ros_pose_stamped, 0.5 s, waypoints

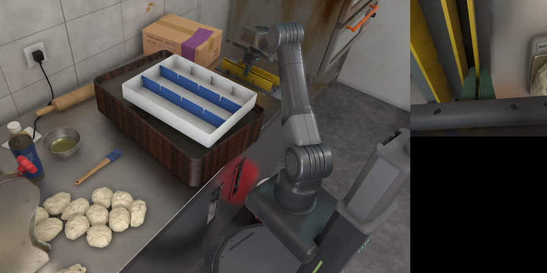R 687 -338 846, 16 5 -99, -25 97 0, 3. Base. Camera -266 757 1766, 53 -48 -69, -61 -79 8
pose: {position: {x: 0.6869, y: -0.3376, z: 0.8464}, orientation: {x: -0.128, y: 0.988, z: 0.013, w: 0.085}}
gripper: {position: 0.0035}
base: {forward: 0.0000, left: 0.0000, turn_left: 0.000}

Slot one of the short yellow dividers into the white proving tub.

pose: {position: {x: 0.6648, y: -0.3178, z: 1.0330}, orientation: {x: -0.128, y: 0.988, z: 0.011, w: 0.086}}
gripper: {position: 0.0005}
base: {forward: -0.0001, left: 0.0000, turn_left: 0.000}
